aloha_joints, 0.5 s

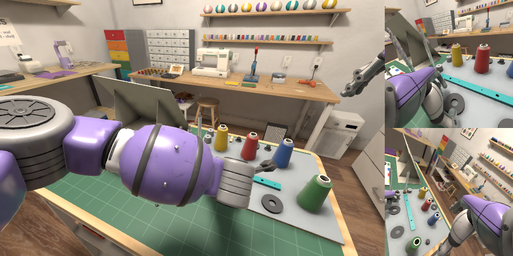R joints 70 84 15 111 89 -105 20, 402 -420 317, 0 0 -100, 100 0 0, 96, tips 15 -12 123, 21 106 124, 4 106 125, -13 107 122. L joints 129 -2 -109 103 45 -76 138, 483 -179 43, 10 -37 -92, -98 -22 -2, 36, tips 15 -12 111, 15 -82 113, 7 -43 74, -10 -40 66. Torso joints 309. Base. Camera 205 -17 431, 83 -16 -54, -19 -98 0
[2.249, -0.032, -1.901, 1.799, 0.792, -1.323, 2.408, 0.38, 0.015, -0.012, 0.111, 0.015, -0.082, 0.113, 0.007, -0.043, 0.074, -0.010, -0.040, 0.066, 1.220, 1.464, 0.254, 1.938, 1.554, -1.827, 0.350, 1.00, 0.015, -0.012, 0.123, 0.021, 0.106, 0.124, 0.004, 0.106, 0.125, -0.013, 0.107, 0.122, 0.309, 0.000, 0.000, 0.000]

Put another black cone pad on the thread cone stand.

[2.162, -0.049, -1.869, 1.740, 0.734, -1.346, 2.360, 0.38, 0.015, -0.011, 0.111, 0.016, -0.082, 0.113, 0.007, -0.043, 0.075, -0.010, -0.040, 0.066, 1.224, 1.472, 0.248, 1.936, 1.560, -1.821, 0.350, 1.00, 0.015, -0.012, 0.123, 0.021, 0.106, 0.124, 0.004, 0.106, 0.125, -0.013, 0.107, 0.122, 0.308, 0.000, 0.000, 0.000]
